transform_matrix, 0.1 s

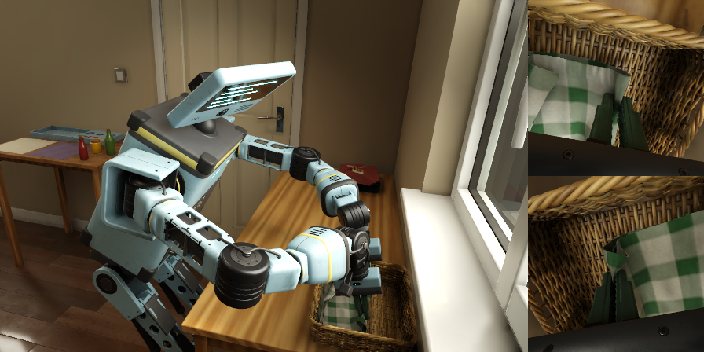R 614 -190 832, 28 -1 -96, -96 3 -28, 3. L 624 -45 833, 29 -1 -96, 96 -5 29, 9. Base. Camera 514 -1008 1508, -19 91 -37, 98 22 3
right matrix: -0.029 -0.961 0.275 0.614 -1.000 0.028 -0.008 -0.190 0.000 -0.275 -0.961 0.832; gripper: 0.003
left matrix: 0.051 0.957 0.287 0.624 0.999 -0.050 -0.012 -0.045 0.003 0.287 -0.958 0.833; gripper: 0.009
base: 0.000 0.000 0.000

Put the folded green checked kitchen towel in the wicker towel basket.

right matrix: -0.029 -0.955 0.294 0.625 -1.000 0.028 -0.009 -0.191 0.000 -0.294 -0.956 0.824; gripper: 0.000
left matrix: 0.051 0.951 0.306 0.634 0.999 -0.050 -0.012 -0.045 0.004 0.306 -0.952 0.825; gripper: 0.005
